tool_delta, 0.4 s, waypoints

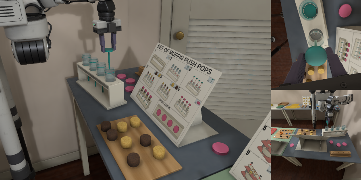R -117 282 962, 0 100 0, 82 0 58, 40. Base. Camera 550, 0 45 89, 100 0 0

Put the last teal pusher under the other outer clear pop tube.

R500500562500500500494 B500500500
